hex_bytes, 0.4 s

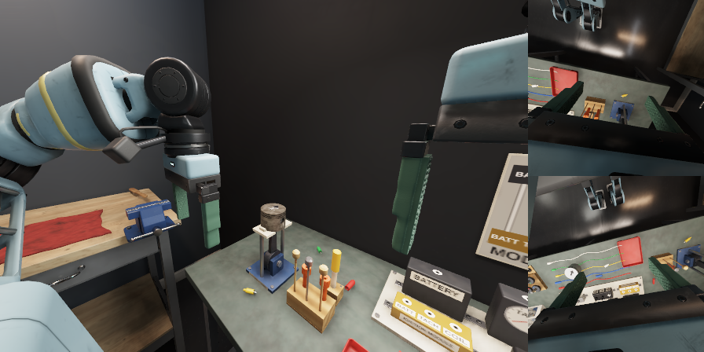R 153 78 81, 0 100 0, -68 0 73, 110. L -119 152 275, 0 100 0, -69 0 73, 110. Base. Head 47 14. Camera 519, 0 24 97, 100 0 0

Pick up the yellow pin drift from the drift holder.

8008008008008008000008008008008008008000008D9AE1800800800
